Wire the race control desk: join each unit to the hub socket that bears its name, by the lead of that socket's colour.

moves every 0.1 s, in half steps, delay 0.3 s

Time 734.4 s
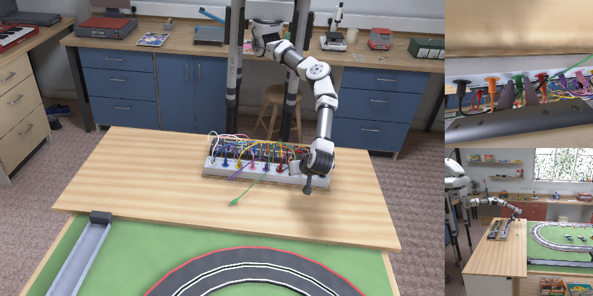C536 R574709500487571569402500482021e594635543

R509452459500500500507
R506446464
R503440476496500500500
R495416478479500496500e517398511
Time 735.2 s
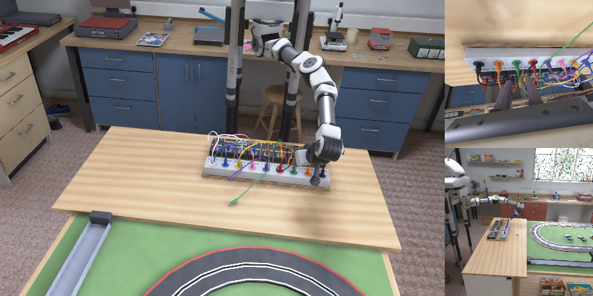C536 R574686488490580559402500482028e589618541

R413472474428556502500e567484551
R404508473433564510500e559516537
R398544472436568516500
R394572474443568523500
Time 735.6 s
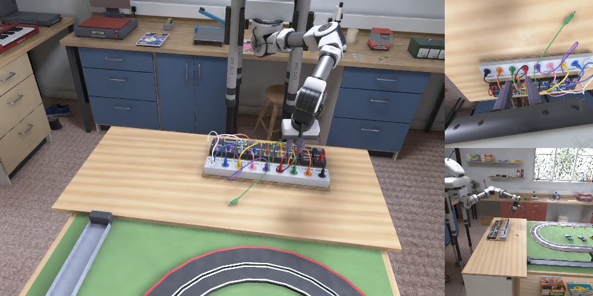C536 R561674484502599515400500510028e602601554

R392588477448566527500
R396600478455562531500
R402606479464558532500
R419606483473546528500
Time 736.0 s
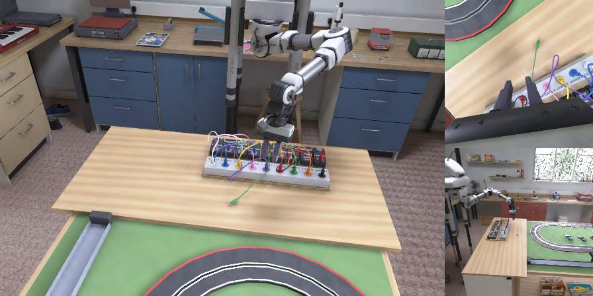C536 R540685478485596476415500553028e610610556

R438604485479534522500
R463586491489520514500
R482564496
R494534499
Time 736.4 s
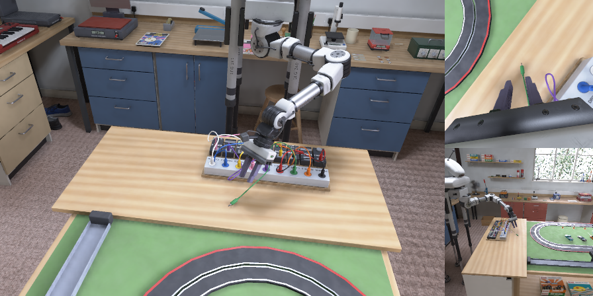C536 R523704474458584466437500578028e612632555

R497516501500500500500
hold
hold
hold
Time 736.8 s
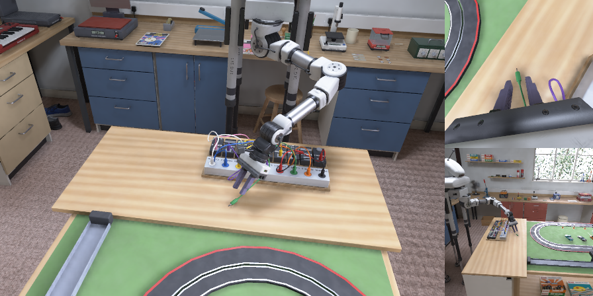C536 R520712474454582466441500580028e610638554

R490520489506496494500
R480536478509494489500
R477544481508496491500
R487540487503498495500
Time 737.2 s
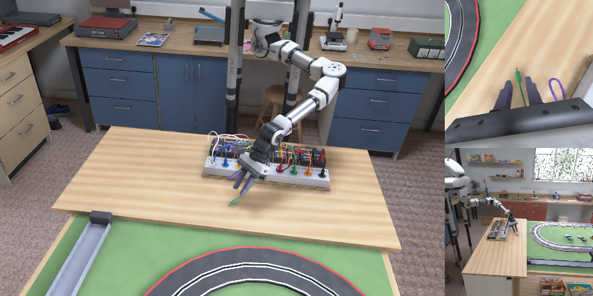C536 R520713473455583466440500580028e609639553

R496530495
R498522499
R500514500
R500510500
